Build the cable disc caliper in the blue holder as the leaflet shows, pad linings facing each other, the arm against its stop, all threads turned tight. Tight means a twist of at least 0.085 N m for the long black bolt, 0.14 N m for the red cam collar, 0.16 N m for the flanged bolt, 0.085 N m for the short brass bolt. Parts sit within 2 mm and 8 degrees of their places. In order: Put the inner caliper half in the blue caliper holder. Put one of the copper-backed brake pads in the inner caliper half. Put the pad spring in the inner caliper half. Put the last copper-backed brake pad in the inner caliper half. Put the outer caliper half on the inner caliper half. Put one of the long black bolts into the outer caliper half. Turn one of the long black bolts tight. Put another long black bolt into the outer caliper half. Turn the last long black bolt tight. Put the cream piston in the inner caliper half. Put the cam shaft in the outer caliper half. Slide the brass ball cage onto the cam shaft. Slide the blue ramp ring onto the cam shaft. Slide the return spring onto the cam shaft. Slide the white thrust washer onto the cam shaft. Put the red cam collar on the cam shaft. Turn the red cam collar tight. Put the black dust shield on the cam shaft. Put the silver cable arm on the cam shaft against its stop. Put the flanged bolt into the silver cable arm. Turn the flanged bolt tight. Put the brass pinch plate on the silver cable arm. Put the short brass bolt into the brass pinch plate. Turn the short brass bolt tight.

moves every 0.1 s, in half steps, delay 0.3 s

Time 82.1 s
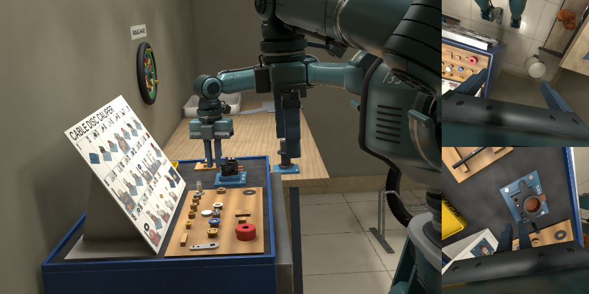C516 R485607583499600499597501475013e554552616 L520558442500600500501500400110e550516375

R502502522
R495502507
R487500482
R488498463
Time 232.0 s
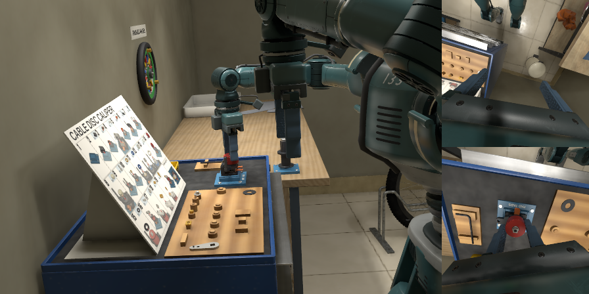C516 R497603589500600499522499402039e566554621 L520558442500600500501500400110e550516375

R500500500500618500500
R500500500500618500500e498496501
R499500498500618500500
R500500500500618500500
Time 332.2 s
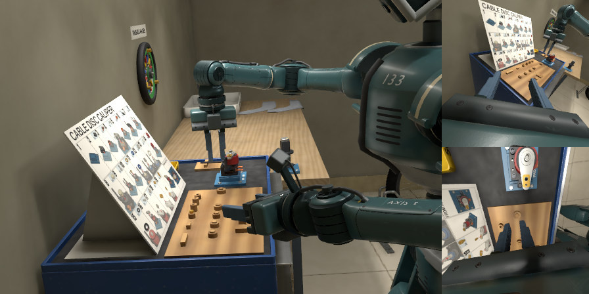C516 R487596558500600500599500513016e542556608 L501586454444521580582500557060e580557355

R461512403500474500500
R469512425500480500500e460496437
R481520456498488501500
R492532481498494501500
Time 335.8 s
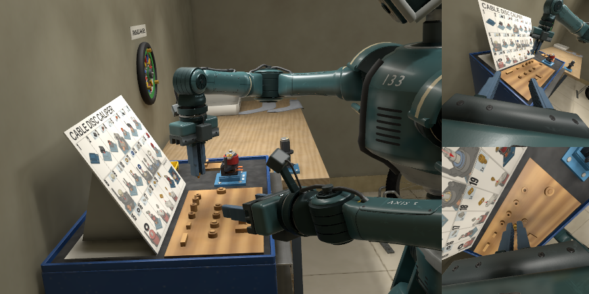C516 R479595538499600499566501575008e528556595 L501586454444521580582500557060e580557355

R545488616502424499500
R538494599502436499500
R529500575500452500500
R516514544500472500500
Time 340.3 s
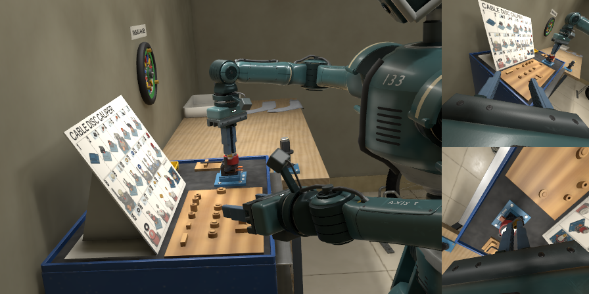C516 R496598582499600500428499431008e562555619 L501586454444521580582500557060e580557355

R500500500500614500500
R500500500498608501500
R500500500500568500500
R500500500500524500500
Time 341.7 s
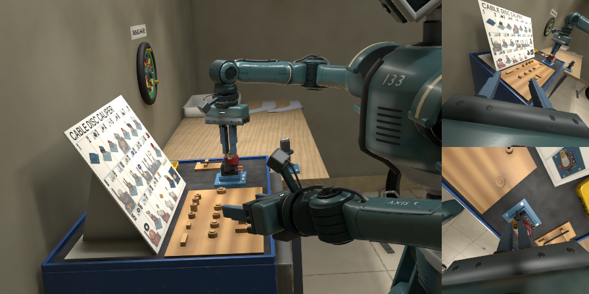C516 R496598581499600500407499536016e561555619 L501586454444521580582500557060e580557355

R501500502500382500500
R501500502500382500500
R501500502500382500500
R500500500500380500500e500494500
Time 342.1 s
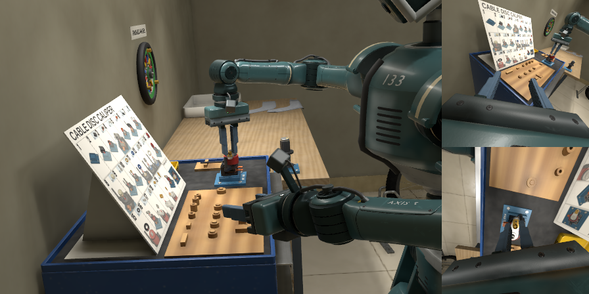C516 R496598581499600499412499452016e562555619 L501586454444521580582500557060e580557355

R498500501500380500500
R498498501500382500500
R500500500500382500500
R500500500501382502500
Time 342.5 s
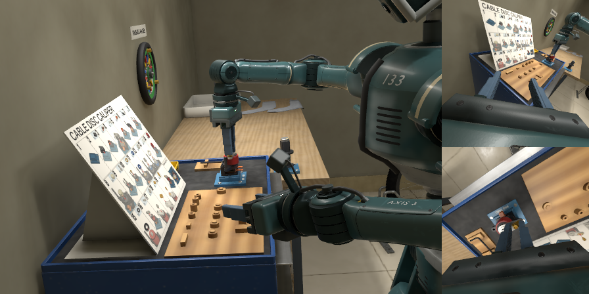C516 R496598582499600499481499402016e562555619 L501586454444521580582500557060e580557355

R500500500501382502500
R498500501500382500500
R498500501502382499500e496494501
R498500501500382500500
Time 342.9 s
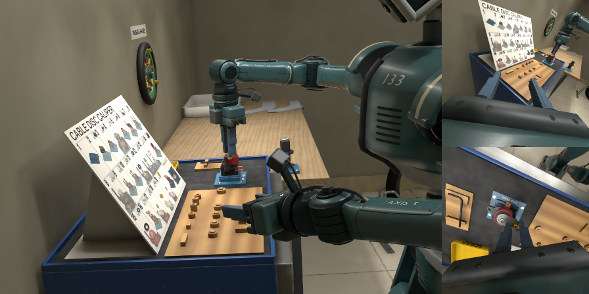C516 R496598582499600499562500422016e562555619 L501586454444521580582500557060e580557355

R500498500500382500500
R500500500500382500500
R499500498500382500500
R499500498500382500500
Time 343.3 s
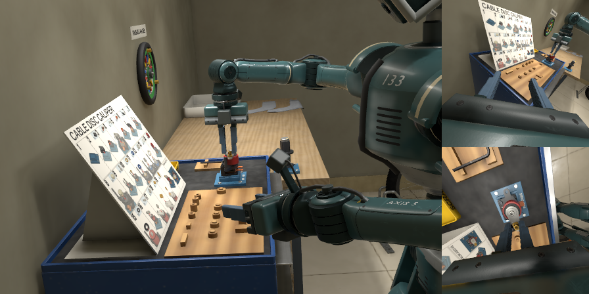C516 R496597582499600499600501498016e561554619 L501586454444521580582500557060e580557355

R499500498501382502500
R499500498500382500500
R500500500500398500484e500494500
R500500500500478500500
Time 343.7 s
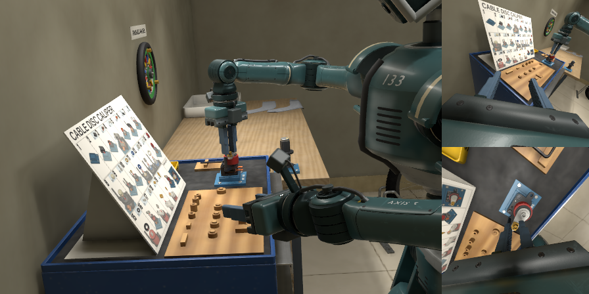C516 R496597582500600499566501575016e561555619 L501586454444521580582500557060e580557355

R500498500500566500500
R500500500500610500500
R500500500500618500500
R501500502500618500500
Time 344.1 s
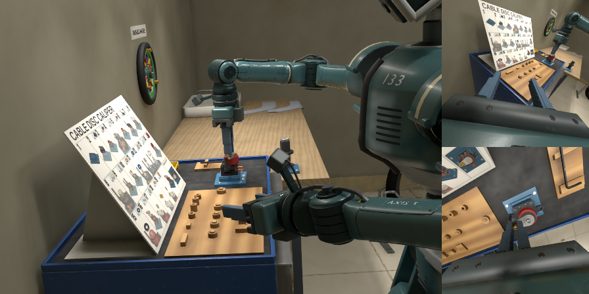C516 R496597582499600500532500595009e561555619 L501586454444521580582500557060e580557355

R501500502500620500500
R502500499500620500500e503494503
R502500499500618500500
R502500499500618500500
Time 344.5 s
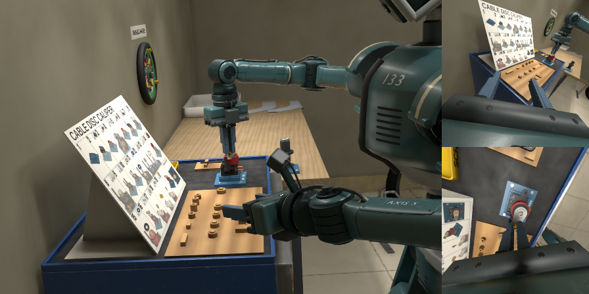C516 R496597582499600499593501537008e561555619 L501586454444521580582500557060e580557355

R502500499500620500500
R502500499500618500500
R500500500500618500500
R500500500500618500500
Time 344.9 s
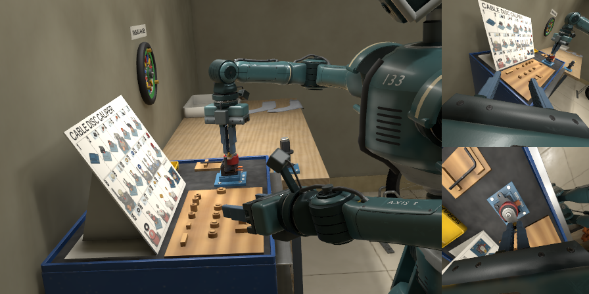C516 R496597582499600500588500453008e562555619 L501586454444521580582500557060e580557355

R500500500500618500500e501494502
R500500500498618501500
R500500500498618501500
R500500500500620500500
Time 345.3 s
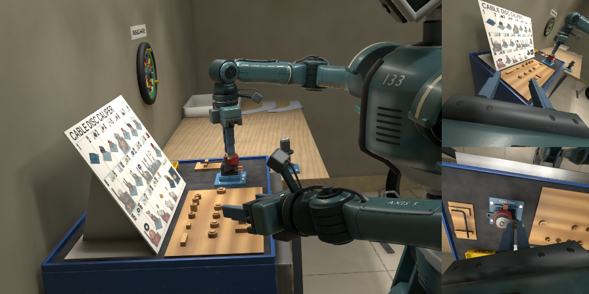C516 R496597582499600500520500402008e561555619 L501586454444521580582500557060e580557355

R500500500500620500500
R500500500500618500500
R500500500500618500500
R499500498500618500500e498496501
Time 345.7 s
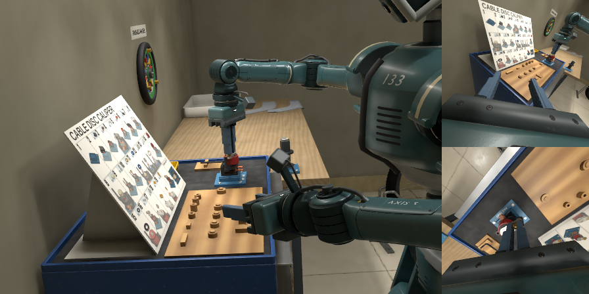C516 R496597582499600500438499421008e562555619 L501586454444521580582500557060e580557355

R499500498500618500500
R500500500500620500500
R500500500500610500500
R500500500500570500500
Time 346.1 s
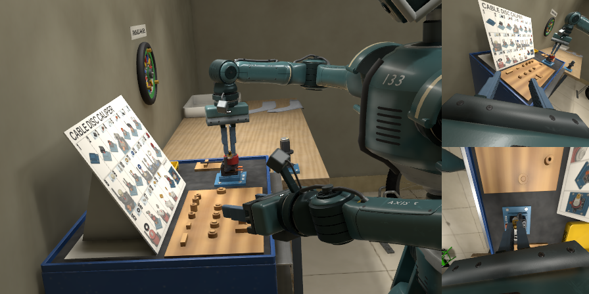C516 R496597581499600500400499497008e561555619 L501586454444521580582500557060e580557355

R500500500498526501500
hold
hold
R500500500500452500510
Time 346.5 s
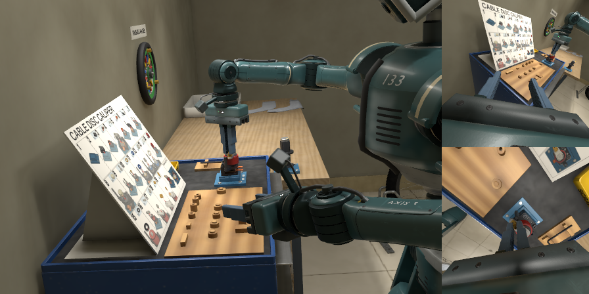C516 R496597581499600500418500557008e561555619 L501586454444521580582500557060e580557355

R500500500502404499508
R500500500500384500500e500494500
R500500500500382500500
R501500502500382500500
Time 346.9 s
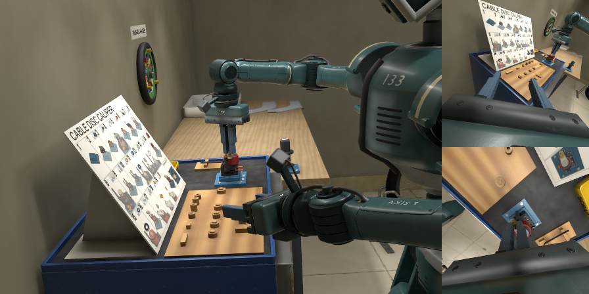C516 R496597581499600499407499537012e562555619 L501586454444521580582500557060e580557355

R503500500500380500500
R501500502500382500500
R501500502500382500500
R498500501500382500500
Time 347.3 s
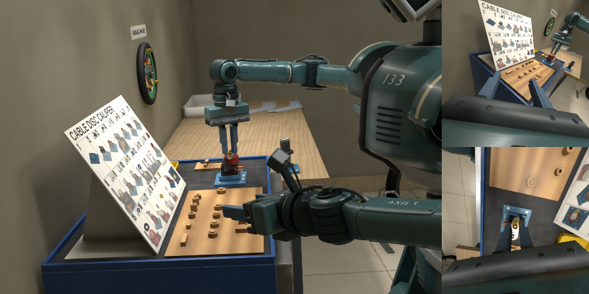C516 R496597581499600499412499453016e562555619 L501586454444521580582500557060e580557355

R498500501500382500500
R500500500500382500500e498496501
R500500500501382502500
R500500500501382502500
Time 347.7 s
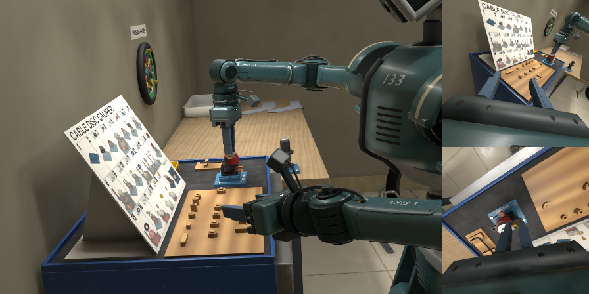C516 R496597582499600499480499402016e562555619 L501586454444521580582500557060e580557355

R498500501502382499500
R498500501502380499500
R498500501500382500500
R500500500500382500500e501494502
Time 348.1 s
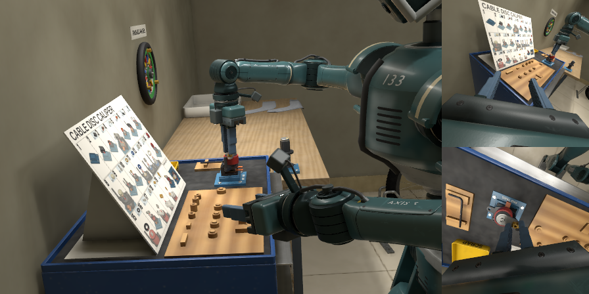C516 R496597582499600499562500422016e562555619 L501586454444521580582500557060e580557355

R500500500500382500500
R499500498500380500500
R499502498500382500500
R499500498500382500500
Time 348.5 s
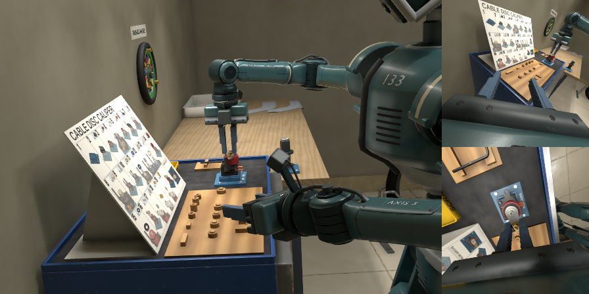C516 R496597582499600500600501497016e561555619 L501586454444521580582500557060e580557355

R500500500500382500500
R500500500500384500500
R500500500500396500484
R500500500500478500500e501494502
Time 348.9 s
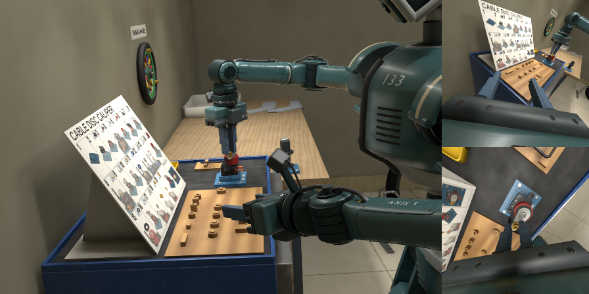C516 R496597582500600499566501575016e561555619 L501586454444521580582500557060e580557355

R500500500500566500500
R500500500500610500500
R500500500500618500500
R500500500500618500500
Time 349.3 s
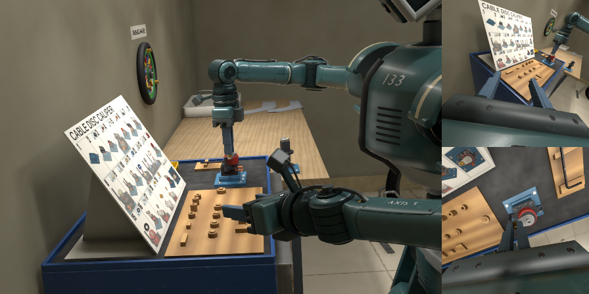C516 R496597582500600500532501595008e561555619 L501586454444521580582500557060e580557355

R501500502500618500500
R501500502500620500500e503494503
R501500502500620500500
R500500500500616500500
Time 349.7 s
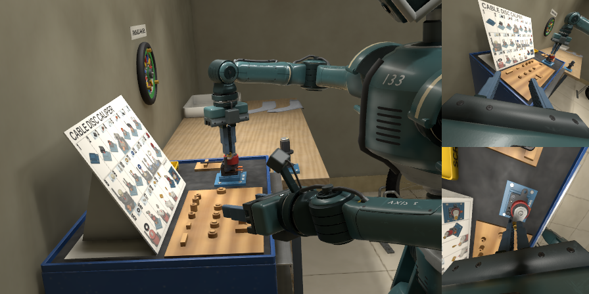C516 R496598582500600499593501538008e561555619 L501586454444521580582500557060e580557355

R502500499500618500500
R502500499500618500500
R502500499500620500500
R500500500500620500500
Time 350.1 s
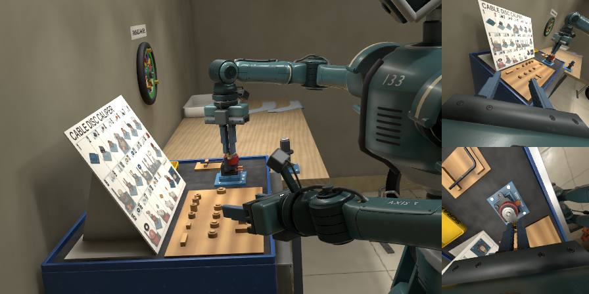C516 R496598582499600499588500453008e562555619 L501586454444521580582500557060e580557355

R500500500500618500500e500494500
R500500500500618500500
R502500499500618500500
R502500499500618500500
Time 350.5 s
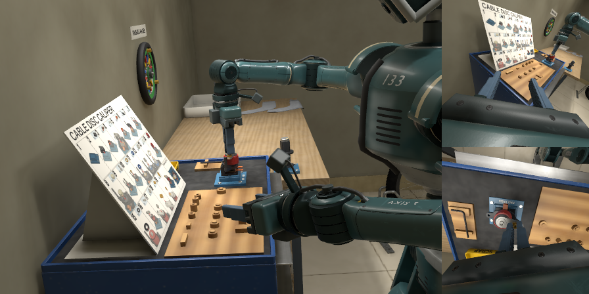C516 R496598582499600500520500402008e562555619 L501586454444521580582500557060e580557355

R500500500500618500500
R500500500500618500500
R500500500498618501500
R499500498498618501500e498494501
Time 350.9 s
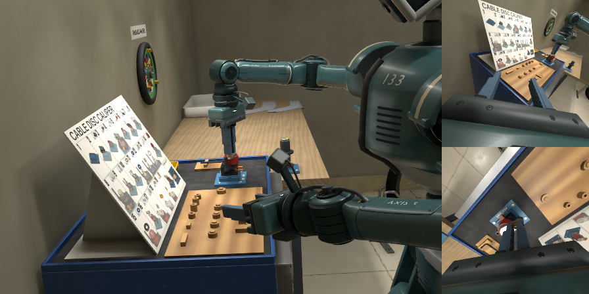C516 R496598581499600500438499421008e562555619 L501586454444521580582500557060e580557355

R499500498500618500500
R499500498500618500500
R500500500500612500500
R500500500500570500500
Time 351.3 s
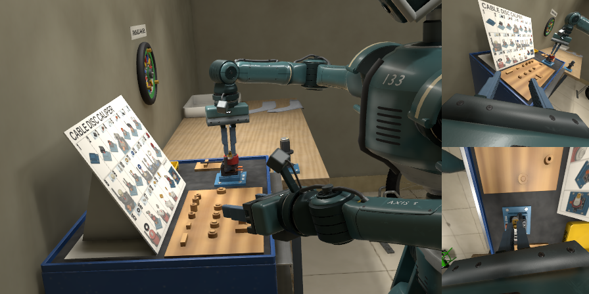C516 R496598581499600500400499497008e562555619 L501586454444521580582500557060e580557355

R500500500500526500500
hold
hold
R500500500500452500510
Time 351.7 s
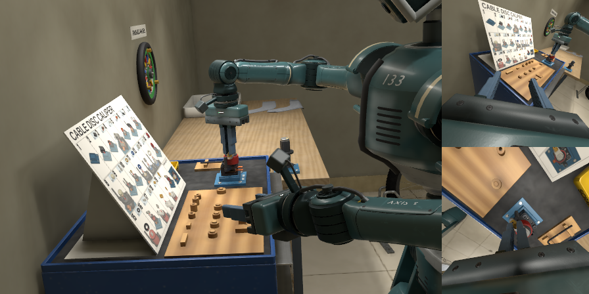C516 R496598581499600500418499557008e561555619 L501586454444521580582500557060e580557355

R500500500500404500508
R502500499500384500500
R503500500500380500500e501494502
R501500502500382500500
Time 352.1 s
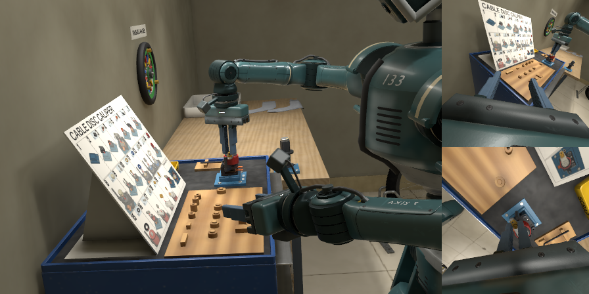C516 R496598581499600500407499537016e561555619 L501586454444521580582500557060e580557355

R501498502500382500500
R501500502500382500500
R501500502500382500500
R498500501502384499500
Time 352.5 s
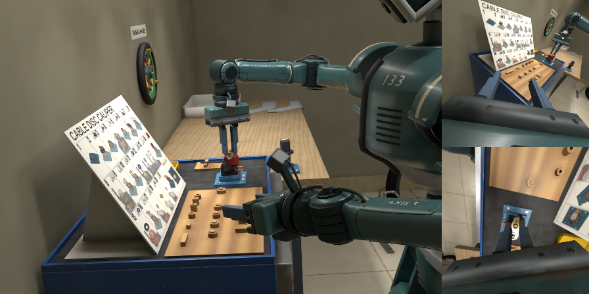C516 R496598581499600499412499453016e562555619 L501586454444521580582500557060e580557355

R498500501502380499500
R500500500500380500500e500494500
R500500500500382500500
R498500501500382500500
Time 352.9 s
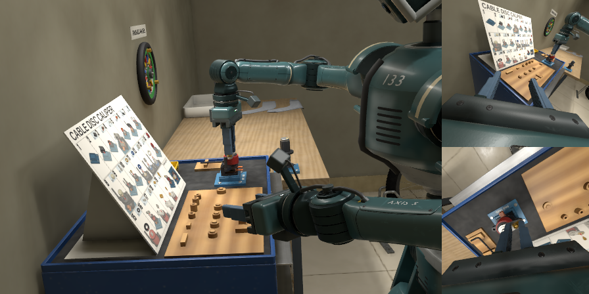C516 R496598582499600500480500402016e562555619 L501586454444521580582500557060e580557355

R498502501500382500500
R498500501500382500500
R500500500500382500500
R500500500500382500500
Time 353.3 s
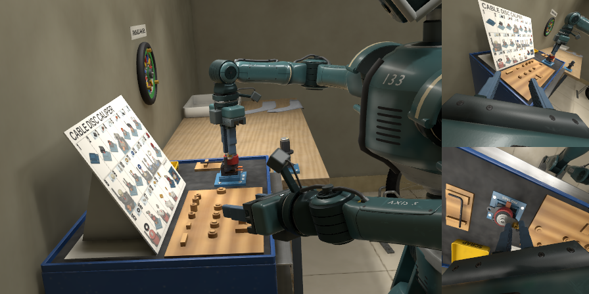C516 R496598582499600499562500422016e562555619 L501586454444521580582500557060e580557355

R499500498500382500500
R499500498501380502500e498494501
R499500498501380502500
R500498500500382500500
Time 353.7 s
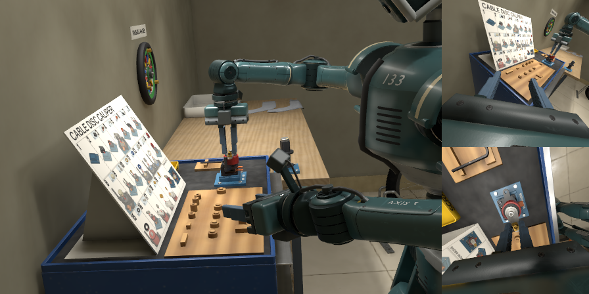C516 R496598582500600499600500497016e562555619 L501586454444521580582500557060e580557355

R500500500500382500500
R500500500500382500500
R500500500500398500484
R500500500500478500500
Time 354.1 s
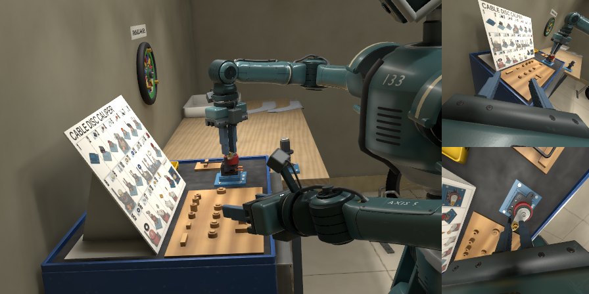C516 R496598582499600499566501575016e561555619 L501586454444521580582500557060e580557355

R500502500500566500500
R500502500500610500500e500494500
R500500500500618500500
R500500500500618500500
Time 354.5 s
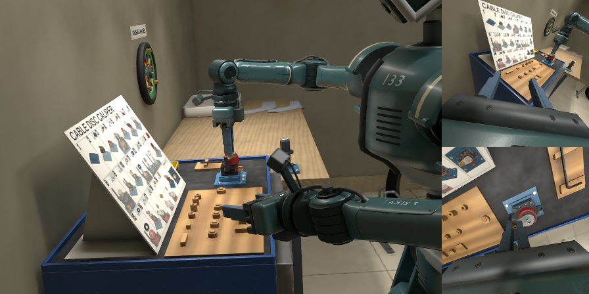C516 R496598582499600499532501595008e561555619 L501586454444521580582500557060e580557355

R501500502500618500500
R501500502500618500500
R501500502500618500500
R501500502500618500500
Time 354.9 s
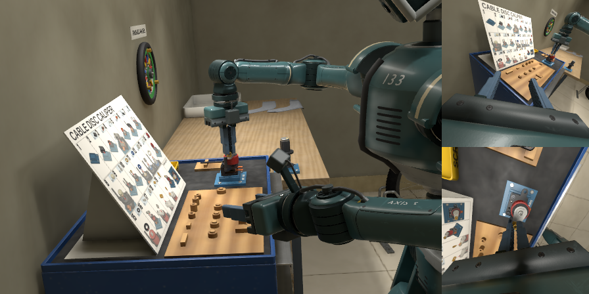C516 R496598582499600500593501537008e561555619 L501586454444521580582500557060e580557355

R502500499500618500500e501494502
R502502499500620500500
R502500499500618500500
R501500502499618498500
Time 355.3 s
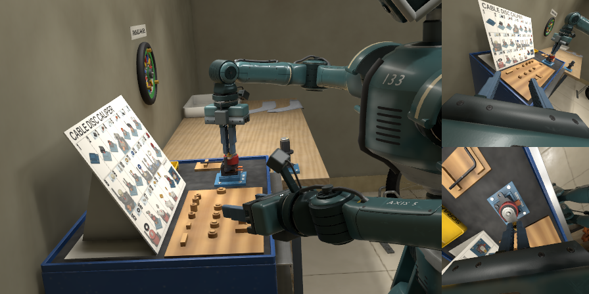C516 R496598582499600500588501453008e562555619 L501586454444521580582500557060e580557355

R500500500500616500500
R500502500500618500500
R502500499500620500500
R502500499498618501500e501494502
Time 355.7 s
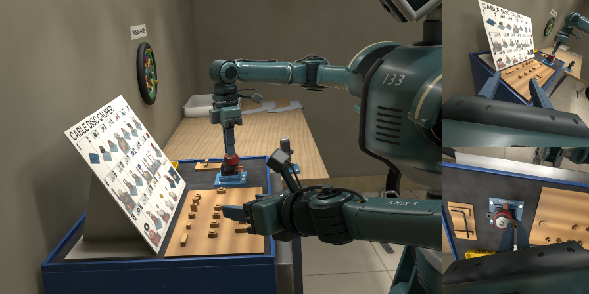C516 R496598582499600499520500402008e562555619 L501586454444521580582500557060e580557355

R499500498500616500500
R499500498500618500500
R499500498500618500500
R500500500498618501500
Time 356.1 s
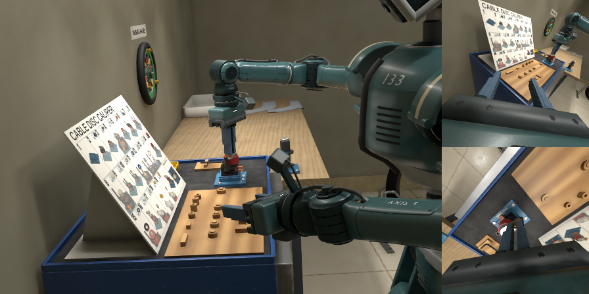C516 R496598582499600500438499421008e562555619 L501586454444521580582500557060e580557355

R500500500498618501500
R499500498500618500500e500494503
R499502498500610500500
R499500498500570500500
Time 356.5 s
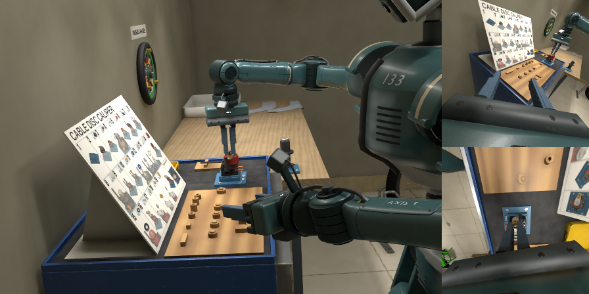C516 R496598581499600499400499497008e561555619 L501586454444521580582500557060e580557355

R500500500500526500500
hold
hold
R500500500500452500510
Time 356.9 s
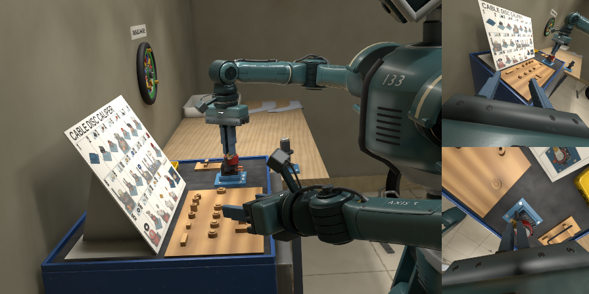C516 R496598581499600500418499557008e561555619 L501586454444521580582500557060e580557355

R502500499500404500508
R503500500500384500500
R501500502500382500500
R501500502500380500500
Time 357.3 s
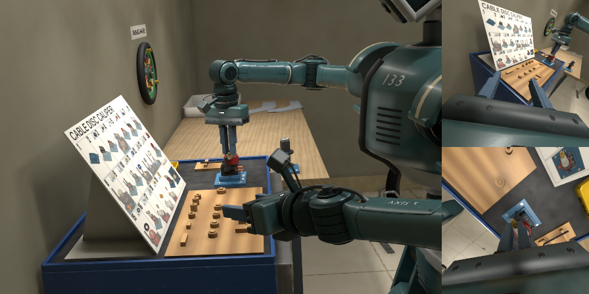C516 R496598581499600500407499536015e561555619 L501586454444521580582500557060e580557355

R500500500500382500500
R500500500502382499500e498492501
R500500503502382499500
R500498503500382500500
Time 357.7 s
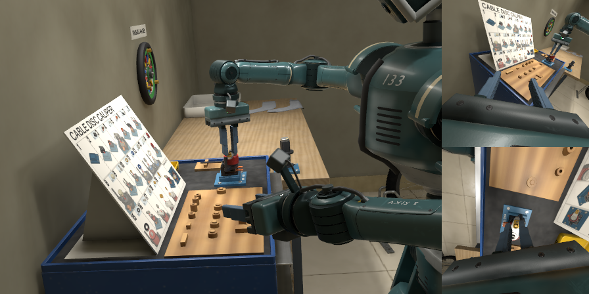C516 R496598581499600499412499452016e562555619 L501586454444521580582500557060e580557355

R501500502500382500500
R500500500500380500500
R500500500500382500500
R498500501500382500500
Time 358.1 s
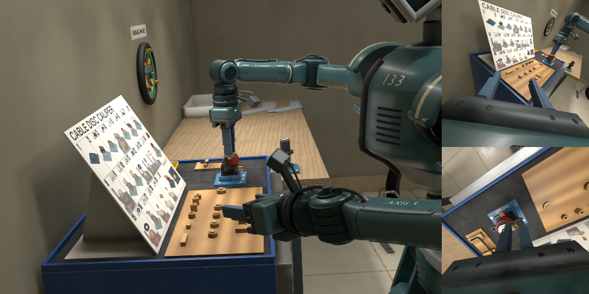C516 R496598582499600499480499402016e562554619 L501586454444521580582500557060e580557355

R498502501500382500500
R500502500500382500500
R500500500500380500500e500494500
R500500500501382502500
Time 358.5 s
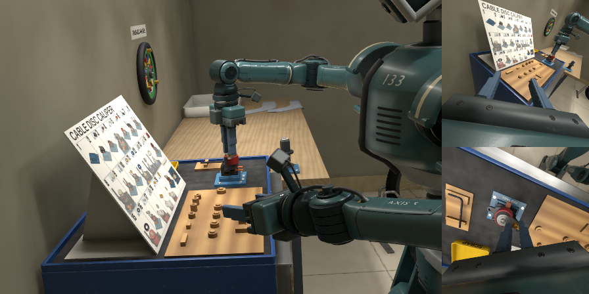C516 R496598582499600499562500421016e562555619 L501586454444521580582500557060e580557355

R497500500501380502500
R499500498500382500500
R499500498500382500500
R500500500500382500500
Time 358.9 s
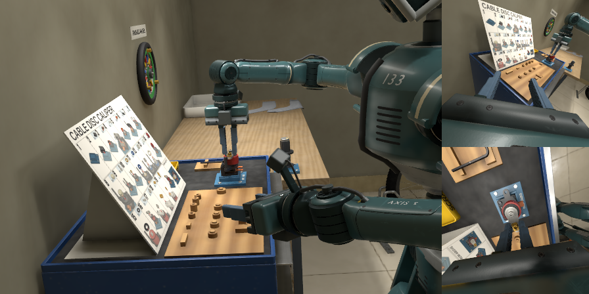C516 R496598582499600499600501497016e562555619 L501586454444521580582500557060e580557355

R500500500500380500500
R499500498500382500500
R499500498501392502500e498494501
R500500500501432502500
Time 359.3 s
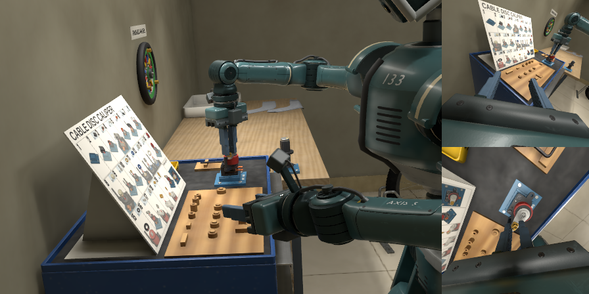C516 R496598582499600499566501575016e561555619 L501586454444521580582500557060e580557355

R500500500500474500500
R500500500
hold
R500500500500508500484
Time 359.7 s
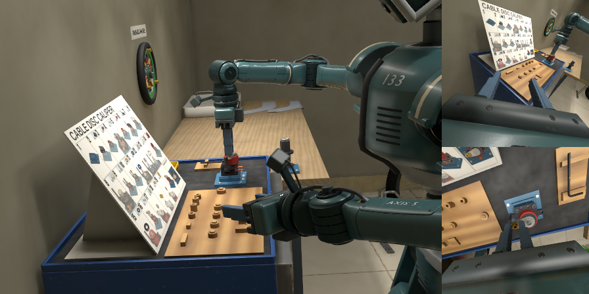C516 R496598582499600500509500600016e561555619 L501586454444521580582500557060e580557355

R500500500500542500500
R500500500500580500500
R500500500500600500500
R501500502500604500500
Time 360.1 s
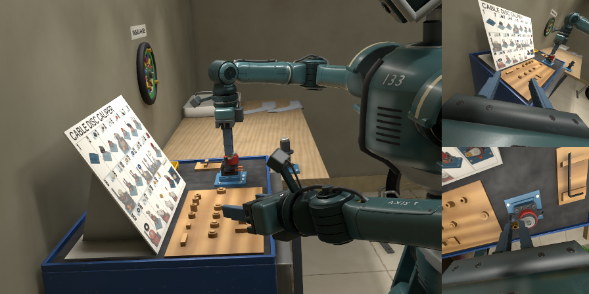C516 R496598582499600499514501599016e561555619 L501586454444521580582500557060e580557355

R501500502500602500500
R501500502500602500500
R500500500500602500500e498492501
R500500500500602500500
